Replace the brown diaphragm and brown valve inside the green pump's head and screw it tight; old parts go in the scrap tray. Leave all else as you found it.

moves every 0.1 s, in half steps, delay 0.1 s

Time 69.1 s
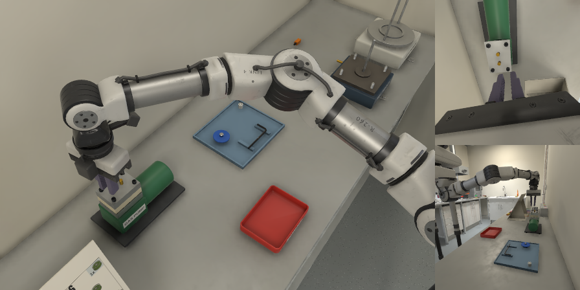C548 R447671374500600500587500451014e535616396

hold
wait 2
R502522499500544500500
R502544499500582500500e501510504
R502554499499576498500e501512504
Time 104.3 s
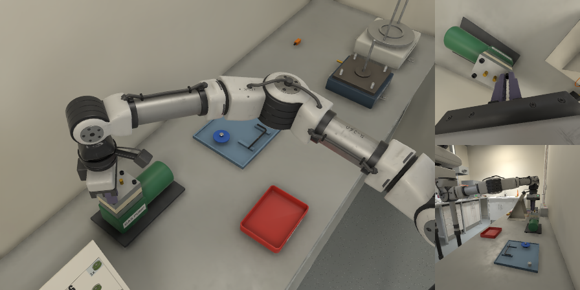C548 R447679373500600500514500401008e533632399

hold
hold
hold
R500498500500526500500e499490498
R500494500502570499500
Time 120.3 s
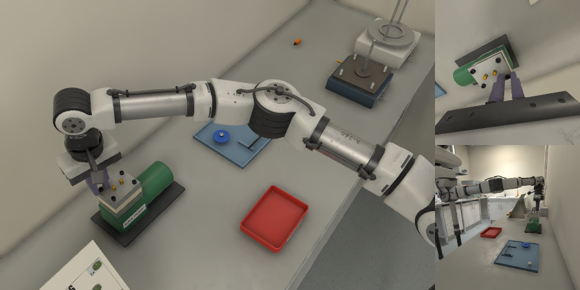C548 R440680380500600500417500444015e528631393

R500500500500630500500
R500498500503628500500
R500500500503628500500e499494498
R500500500500628500500
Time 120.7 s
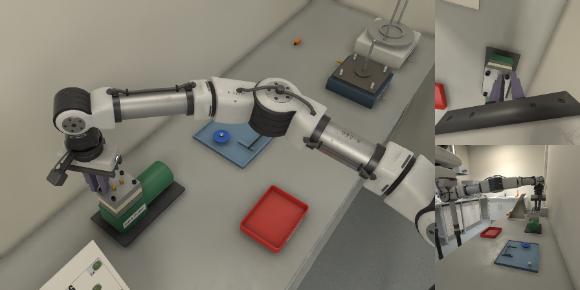C548 R440680380500600500405500530015e529630393

R500500500500630500500
R500500500502630499500e500494497
R500500500503628500500
R500498500503628500500e502490499
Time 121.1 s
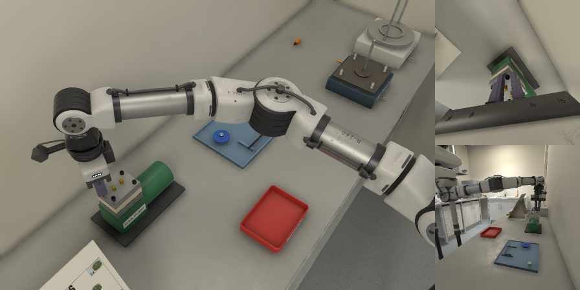C548 R440681380500600500464500593015e528629393

R500502500501630502500
R500500500500630500500e502492499
R500500500500628500500
R500498500502628499500
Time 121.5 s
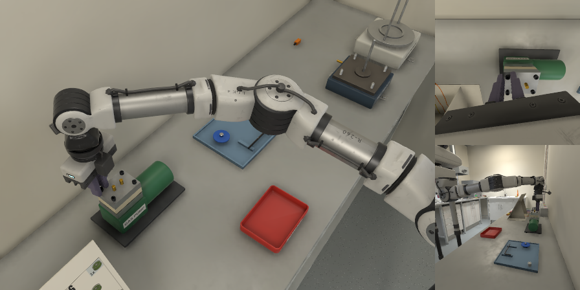C548 R440681380500600500550500586015e529628393

R500500500503630500500e502492499
R500500500503630500500
R501500502501628502500e501488502
R500500500500628500500
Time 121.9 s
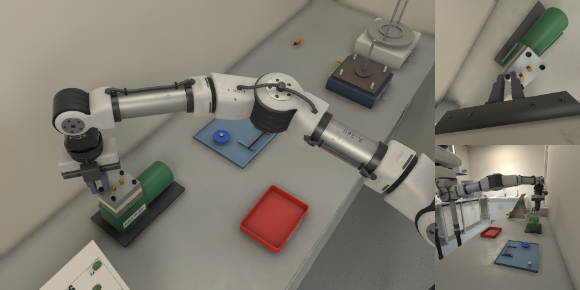C548 R440680380500600501599500515015e529626392

R500500500501628502500
R500500500503630500500e500490497
R500500500503622500500
R500498500500580500500
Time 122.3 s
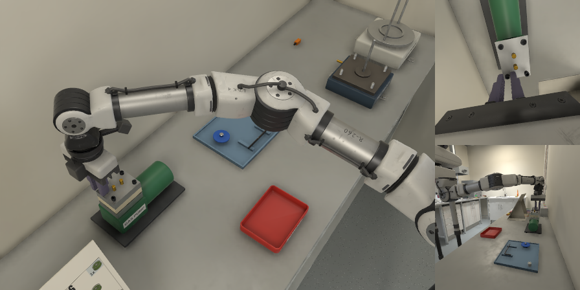C548 R440681380500600500574500433015e529625392

hold
R500500500500506500500
R500500500
hold
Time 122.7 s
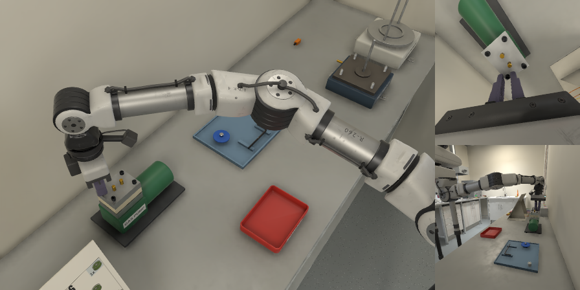C548 R440680380500600500546500411015e529625392

R498500501500498500485
hold
R500500500
hold
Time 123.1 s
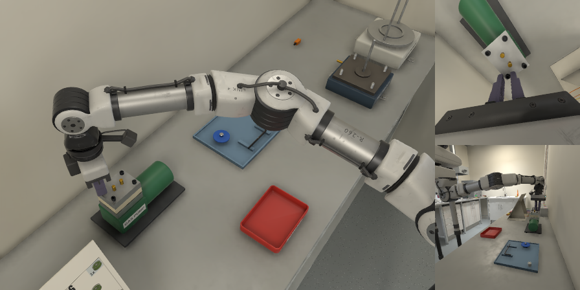C548 R439680380500600500546500411015e529625392

hold
hold
R500500500500474500500
R500500500500426500500e503498500
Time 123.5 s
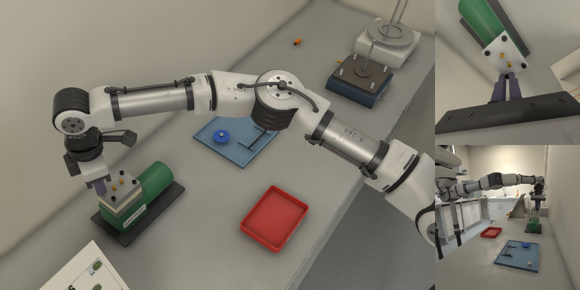C548 R440680379500600500546500411008e529625392

R500500500498388501500
R501500502497374500500
R500500503497372500500e498508501
R500500503499372498500
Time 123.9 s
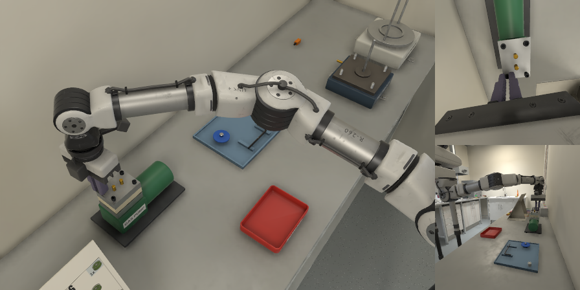C548 R440680379500600500590500457008e529626392

R498500501500372500500
R498500501500372500500e497506500
R498500501500370500500
R498500501500370500500e500502500
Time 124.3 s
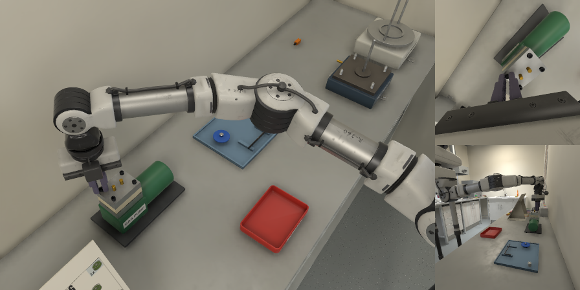C548 R440680379500600500590500543008e529627393

R498500501497372500500
R498502501497372500500e500506500
R498502501498372501500
R497502500500370500500e500502497
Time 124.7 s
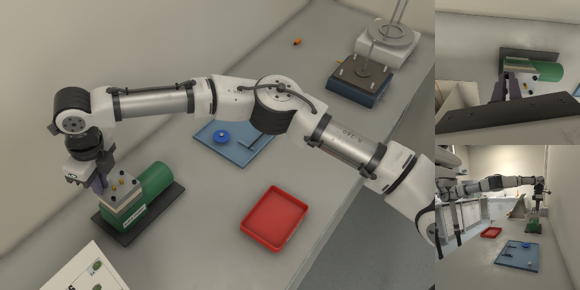C548 R440680380500600499523500597008e529628393

R497502500500370500500
R497502500498370501500
R497502500497372500500e500504500
R497502500497372500500
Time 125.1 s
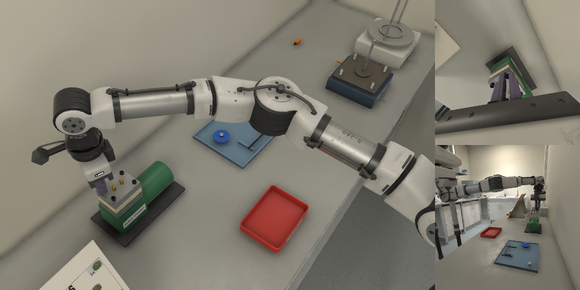C548 R440680380500600501438500578008e529630393

R499502498497372500500
R499502498497370500500e500504500
R499502498497370500500
R499502498500370500500
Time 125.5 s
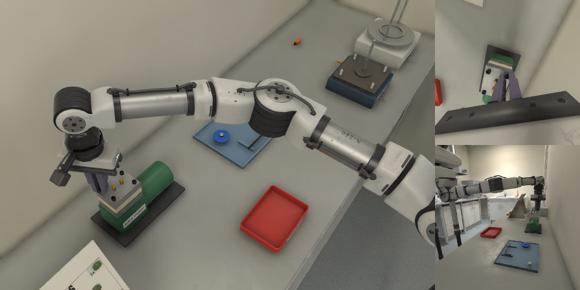C548 R440680380500600500400500501008e529630393

R499502498500372500500e500502500
R499502498497372500500
R500502500497370500500e497500500
R500502500497370500500
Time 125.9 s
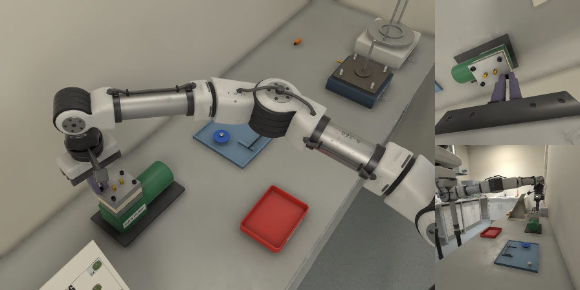C548 R440680380500600500436500423008e528631393

R502502499500398500500
R502502499500446500500
hold
hold
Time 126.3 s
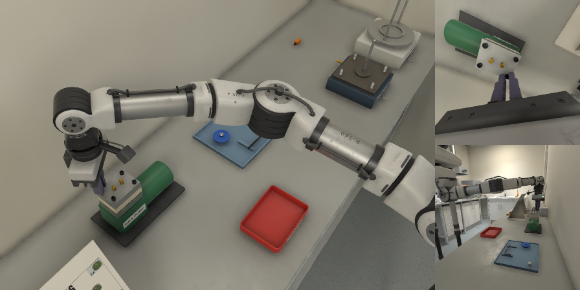C548 R439680380500600500499500400008e528632393

hold
R500502500499500498510
R500502500499500498506
hold
hold
